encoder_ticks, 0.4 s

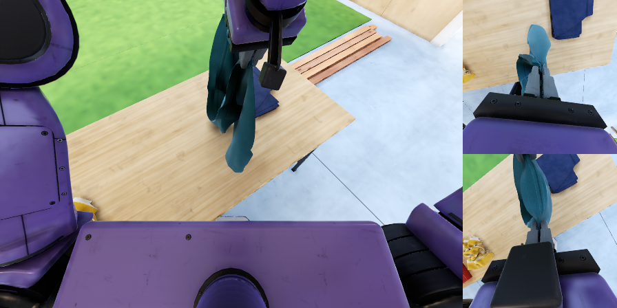R joints 145 32 79 112 -38 -94 94, 423 -33 515, 47 11 -87, 22 -98 0, 8. L joints 142 -9 43 47 13 -115 -93, 554 -3 532, 12 3 -99, 22 -98 0, 9. Torso joints 839. Base. Head 0 64. Camera 113 0 733, 43 0 -90, 0 -100 0
3700,2411,2943,3322,1613,977,3114,8,3664,1945,2536,2580,2200,741,994,9,839,0,0,2048,2048,2778

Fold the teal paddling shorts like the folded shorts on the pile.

3701,2411,2944,3323,1615,977,3115,5,3667,1946,2537,2583,2199,744,994,5,839,0,0,1881,2048,2777
